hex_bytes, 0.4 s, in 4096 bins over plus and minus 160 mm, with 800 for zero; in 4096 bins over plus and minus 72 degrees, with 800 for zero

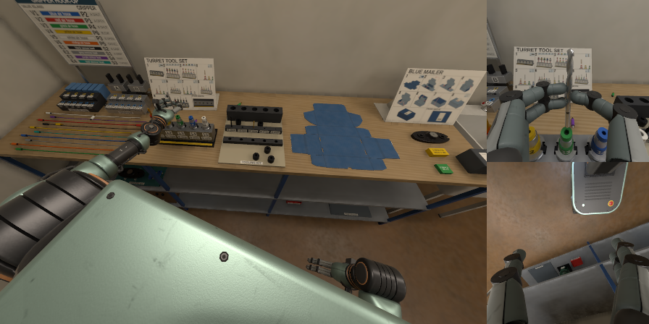R 308 690 -18, 0 100 1, -91 0 42, 126, tips 0 -75 146, 12 74 147, -12 74 147. L -342 494 672, 8 9 99, 100 2 -8, 5, tips 0 12 129, 12 -10 130, -12 -9 130. Base. Head 24 57. Camera 737, 0 84 55, 100 0 0

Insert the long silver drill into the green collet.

8008008008008008000008008008008008008008008008007A27FB80F80C7F17EFFFF800800800800800800800800800800800800800800
